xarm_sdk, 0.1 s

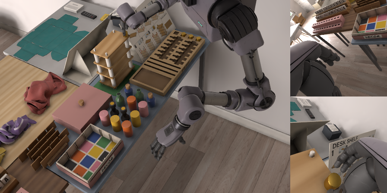R 251 -515 307, 12 -6 -99, -39 -92 1, 43, tips 14 18 124, 23 76 125, 5 76 125, -11 40 66, -27 38 59. L 333 301 322, -6 7 -100, -99 13 7, 96, tips 15 12 123, 26 -105 124, 5 -106 125, -16 -106 122, -40 -102 103. Base. Camera 564 931 1377, -17 -65 -75, -93 35 -9
right.set_servo_cartesian([250.8, -515.0, 306.7, 179.6, -7.8, -23.2])
right.set_gripper_position(382)
right.move_thumb(14.4, 17.9, 123.9)
right.move_index(23.1, 76.2, 125.1)
right.move_middle(5.0, 75.9, 124.9)
right.move_ring(-11.3, 40.0, 65.6)
right.move_little(-27.1, 37.8, 59.0)
left.set_servo_cartesian([333.4, 300.7, 321.9, 176.0, 3.6, -97.6])
left.set_gripper_position(850)
left.move_thumb(15.0, 12.0, 123.1)
left.move_index(25.9, -105.4, 124.4)
left.move_middle(5.0, -106.2, 125.3)
left.move_ring(-16.1, -106.3, 121.7)
left.move_little(-39.7, -102.0, 103.2)
base.move(0.0, 0.0, 0.0)

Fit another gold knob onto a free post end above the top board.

right.set_servo_cartesian([230.0, -515.2, 319.7, 179.6, -8.5, -23.7])
right.set_gripper_position(383)
right.move_thumb(14.5, 17.8, 124.0)
right.move_index(23.5, 76.2, 125.1)
right.move_middle(5.0, 76.0, 124.8)
right.move_ring(-11.4, 40.1, 65.6)
right.move_little(-27.2, 37.2, 58.7)
left.set_servo_cartesian([333.4, 300.6, 321.8, 176.0, 3.6, -97.6])
left.move_thumb(15.0, 11.9, 123.1)
base.move(0.0, -0.1, 0.0)
